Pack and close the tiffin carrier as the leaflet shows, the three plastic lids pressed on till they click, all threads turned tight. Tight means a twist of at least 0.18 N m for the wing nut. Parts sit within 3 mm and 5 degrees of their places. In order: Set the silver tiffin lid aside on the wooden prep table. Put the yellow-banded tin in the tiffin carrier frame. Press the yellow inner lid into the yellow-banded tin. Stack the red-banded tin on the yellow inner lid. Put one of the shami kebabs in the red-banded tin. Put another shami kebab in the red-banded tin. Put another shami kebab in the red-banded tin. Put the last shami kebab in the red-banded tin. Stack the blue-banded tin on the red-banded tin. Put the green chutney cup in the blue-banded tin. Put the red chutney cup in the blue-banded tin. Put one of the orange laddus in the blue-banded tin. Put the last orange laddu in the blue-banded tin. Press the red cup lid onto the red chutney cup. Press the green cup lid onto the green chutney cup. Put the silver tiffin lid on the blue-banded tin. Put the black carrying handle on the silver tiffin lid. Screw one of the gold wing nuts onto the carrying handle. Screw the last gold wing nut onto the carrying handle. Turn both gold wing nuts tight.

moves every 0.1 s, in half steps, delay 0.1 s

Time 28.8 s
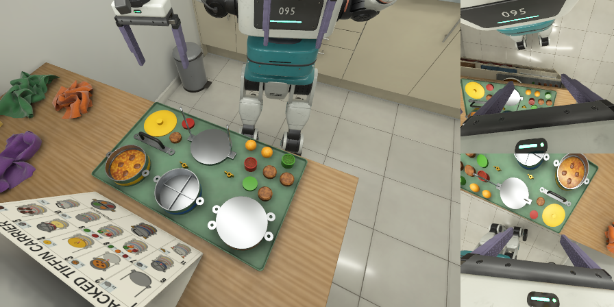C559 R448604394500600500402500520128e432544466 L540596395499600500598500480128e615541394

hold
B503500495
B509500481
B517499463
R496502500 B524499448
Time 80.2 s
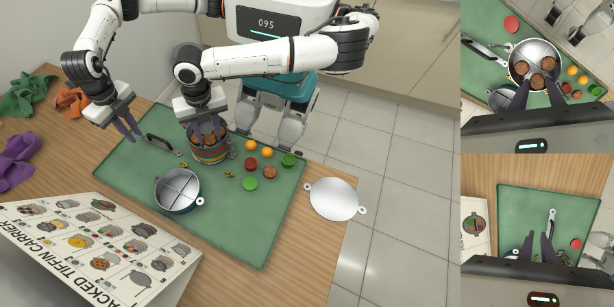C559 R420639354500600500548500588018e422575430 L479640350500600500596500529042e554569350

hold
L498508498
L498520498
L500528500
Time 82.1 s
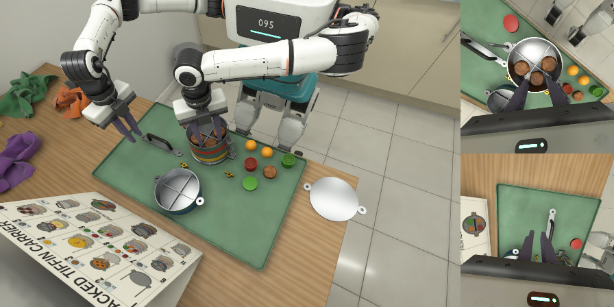C559 R420639354500600500548500588018e422575430 L479639350500600500596500529048e554568350

L518394492500500500504
L542430483
L565476474
L583524464
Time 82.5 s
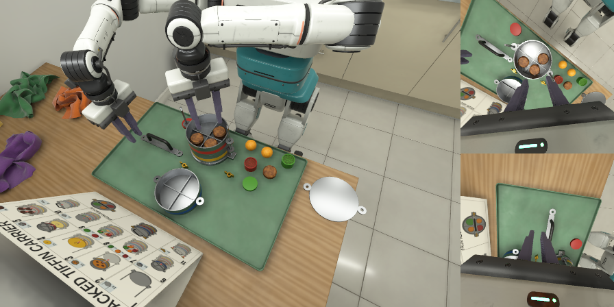C559 R420639355500600500548500588018e422575430 L483618348500600500596500529048e558559353

L595556461
L599572461502502498500e599524463
L599576461
L597578463
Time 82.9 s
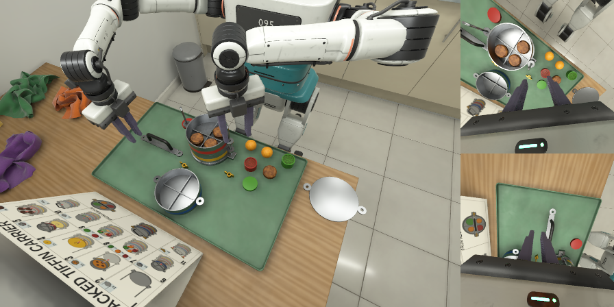C559 R420639354500600500548500588018e422575430 L503628340499600500596501528052e578562344

L591580464
L569582472
L545580481
L522564491e516522494
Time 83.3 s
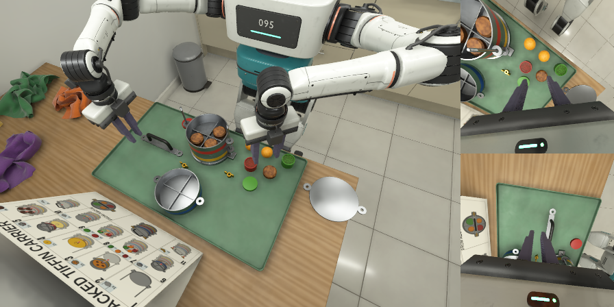C559 R420639354500600500548500588018e422575430 L521645333500600500596500528052e596571339

L508544496
L502522500
hold
L500500500
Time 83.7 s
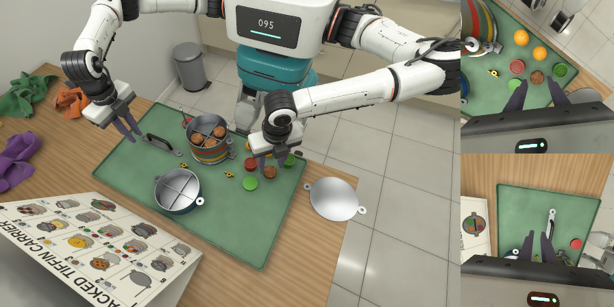C559 R420639354500600500548500588018e422575430 L525656331500600500596500528052e598575338

hold
L500502500
L500516500
L500530500
L500534500
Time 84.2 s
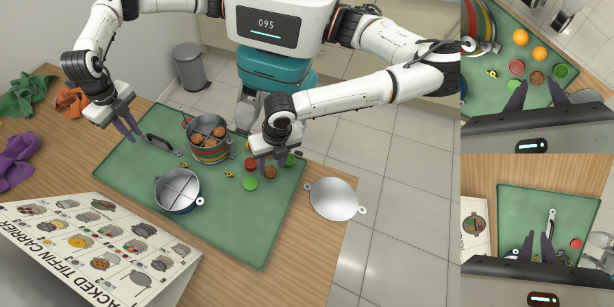C559 R420639355500600500548500588018e422575430 L525658331500600500596500528052e598575338

L500530500
L500518502
hold
hold
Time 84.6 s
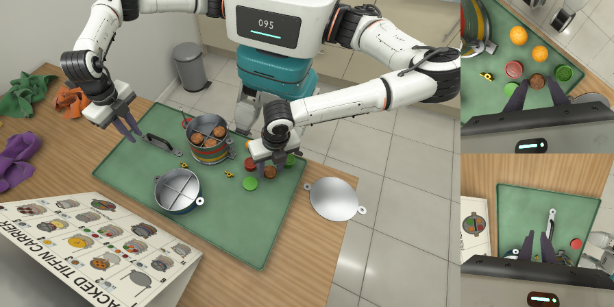C559 R420639354500600500548500588018e422575430 L525663331500600500596500528052e597578337

L500500498500500500489
hold
L500500500
hold
hold
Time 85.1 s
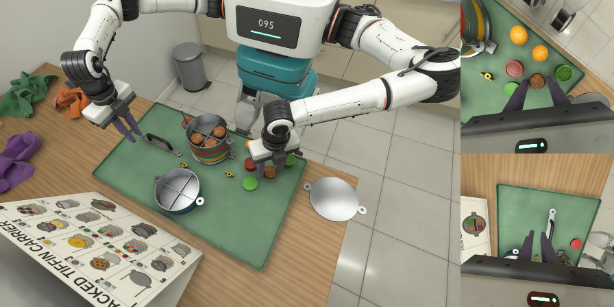C559 R420639354500600500548500588018e422575430 L525663331500600500596500528052e597578337

hold
L500500500500500500497
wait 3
L500484500
L500464500
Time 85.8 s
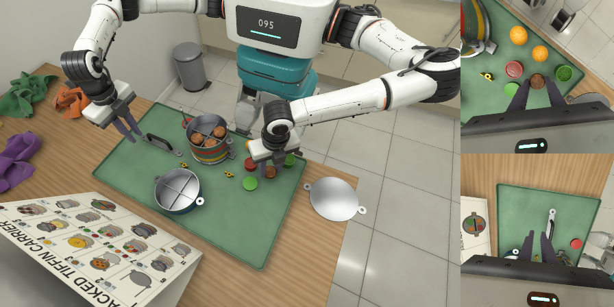C559 R420639354500600500548500588018e422575430 L525663331500600500596500528042e597578337

L500434500
L500408500e508458514
L500386498e506450518
L496376502e499448520
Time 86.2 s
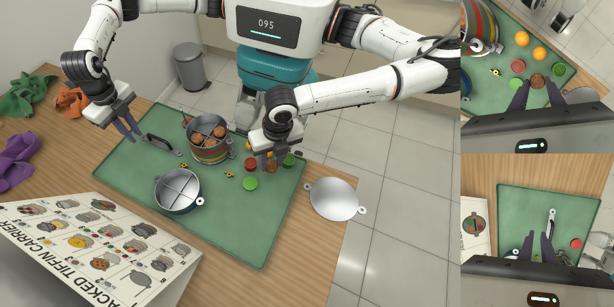C559 R420639354500600500548500588018e422575430 L525650331500600500596500528042e598573339

L484378512
L465388525
L441414544
L418444560
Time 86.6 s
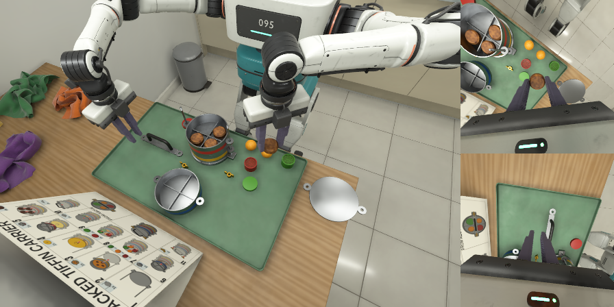C559 R420639354500600500548500588018e422575430 L521624334500600500596500528042e595562343

L404472569e407470524
L398490573e403476529
L396498573
L396504573
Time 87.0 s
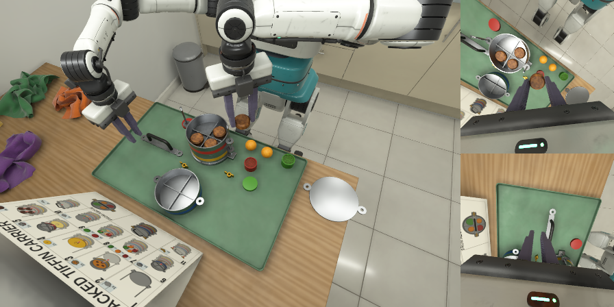C559 R420639354500600500548500588018e422575430 L504616346501600500596499528042e575555349

L402516571
L410530566
L431550550
L455566533e460522513
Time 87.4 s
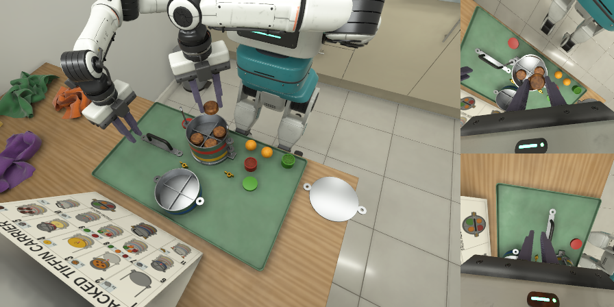C559 R420639355500600500548500588018e422575430 L480619364501600500596499528042e554557357

L476576515
L488578508
L496562504500498502500
L500542500
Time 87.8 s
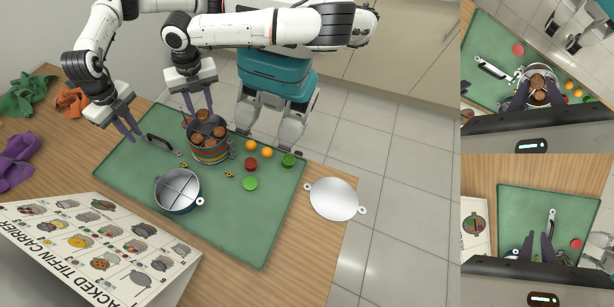C559 R420639354500600500548500588018e422575430 L473634369501600501596499528042e547563358

L500520498
hold
hold
hold
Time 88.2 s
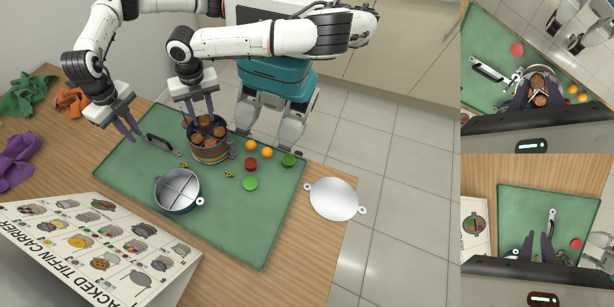C559 R420639354500600500548500588018e422575430 L473640369500600500596500529042e547565356

L500508500
L500520500
L500528500
L500530500
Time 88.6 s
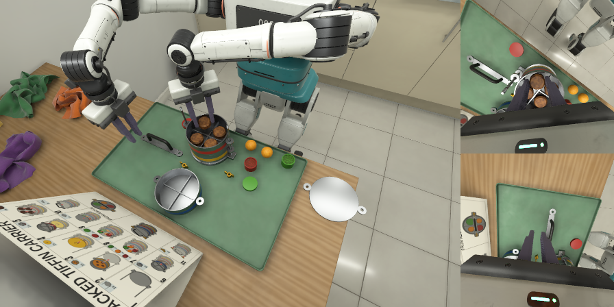C559 R420639354500600500548500588018e422575430 L473643368500600500596500529042e546566356

L500524500
L500516500500500500506
hold
hold
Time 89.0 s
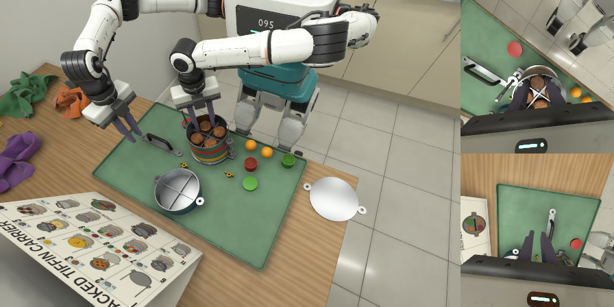C559 R420639354500600500548500588018e422575430 L473648368500600500596500529042e546568355

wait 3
L500500500
hold
hold
R514504492 L500484500
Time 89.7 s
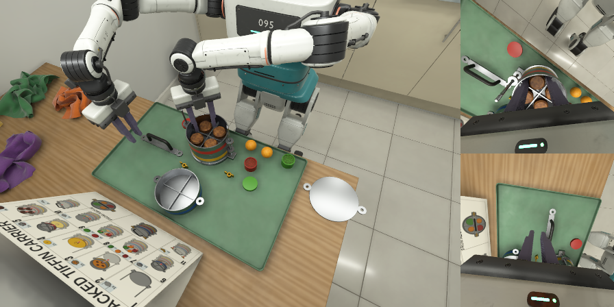C559 R420639354500600500548500588018e422575430 L473648368500600500596500529048e546568355

R533510481 L500462500
R563518464 L500430500
R587524448 L504404498500502500500
R604528439 L520394491500504500500e526450513
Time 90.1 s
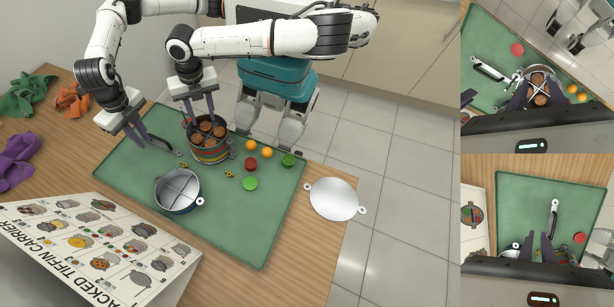C559 R429642349500600500548500588018e424576425 L473636369500600500596500529048e547565356

R610530437 L540400483500508500503
R608528439 L571432470500516500500
R598526445 L595468459500520500500
R571520458e553510461 L609498451500522500500
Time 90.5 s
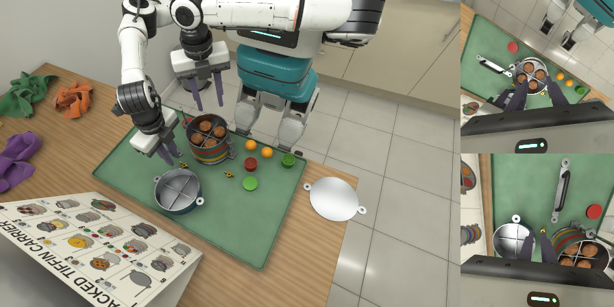C559 R450648337500600501548499588018e437579411 L482619365500600500598500522048e557556356

R545512473e537504477 L613514451500524498500
R520504487 L615522451500524498500
L615526451500524498500e613524473
L615526451502524498500e613528481
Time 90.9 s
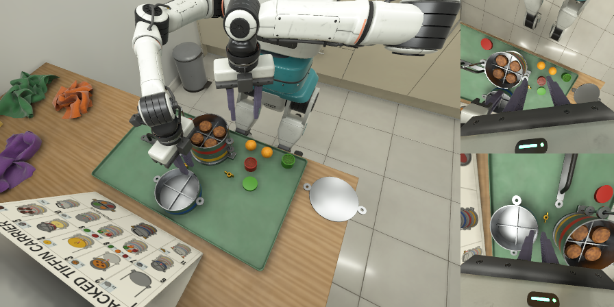C559 R461651331500600501548500588018e446581404 L506621354499600499600501505051e581558346

L613530451500524498500e608534489
L601544457500522498500e596542495
L585560464500518496500e580548496
L561572474500512496500e556546496
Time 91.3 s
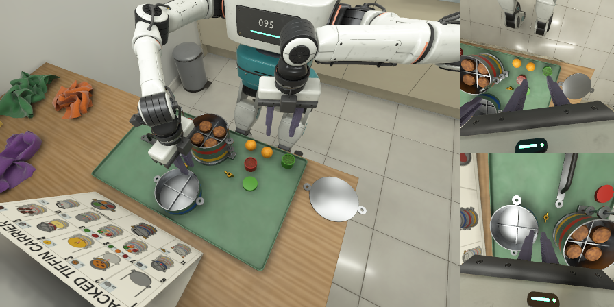C559 R461651331500600500548500588018e446581404 L532630343499600500599501485051e606566343

L538578483500508498500e536536497
L520582493
L508582496
L502566498
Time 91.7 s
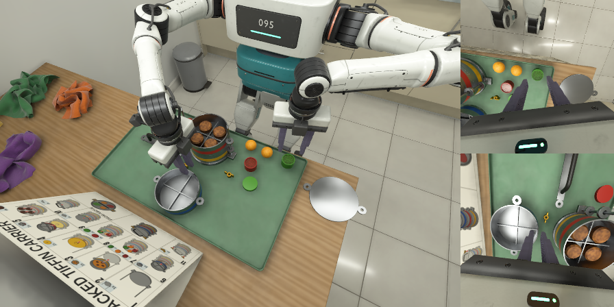C559 R461651331500600500548500588018e446581404 L540647340500600500598500480051e615575342

L500544500
L500520500
L500506500
hold
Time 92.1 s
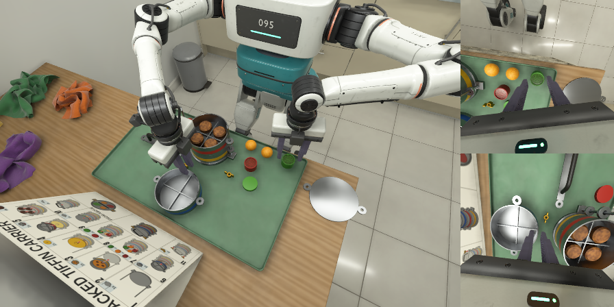C559 R461651331500600500548500588018e446581404 L540655340500600500598500480051e614579341

L500500500500502500500
hold
hold
R500508502 L500516500
R502516502 L500532502
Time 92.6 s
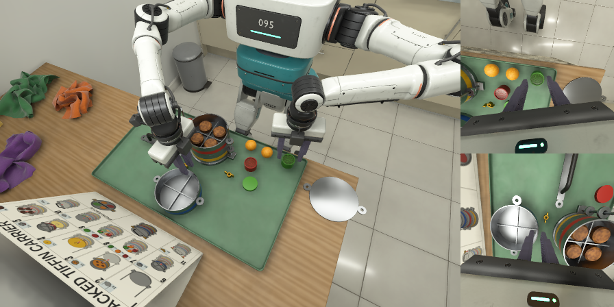C559 R461651331500600500548500588018e446581404 L540655340500600500598500479051e614579341

R502526500 L500536502
R502532500500498500500 L500530500
R502528500 L500518500
R500518500
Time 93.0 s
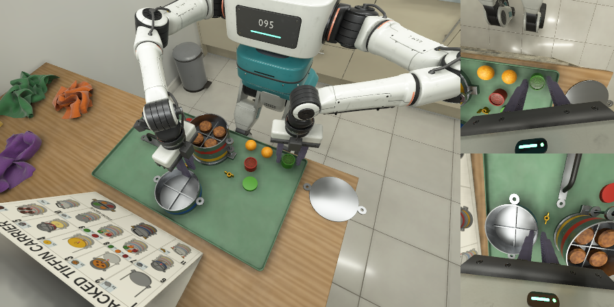C559 R462657331500600500547500588018e445583404 L540662340500600500598500479051e614582340

hold
hold
R500500500500500500482 L500498500500500500487
hold
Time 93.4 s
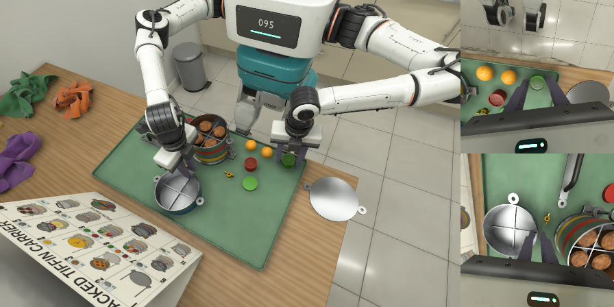C559 R462658331500600500547500588018e445584404 L540663340500600500598500479051e614582340

L500500500
hold
hold
hold
hold
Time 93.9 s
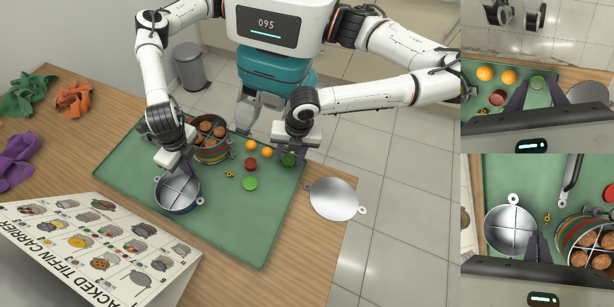C559 R461658331500600500547500588003e445584404 L540663340500600500598500479051e614582340

hold
L500500500500500500495
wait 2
R500484500
R500464500
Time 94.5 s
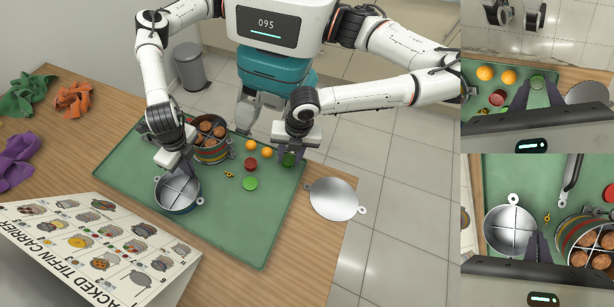C559 R461658331500600500547500588003e445584404 L540663340500600500598500479040e614582340

R502428502
R506398508
R513382526
R525384547
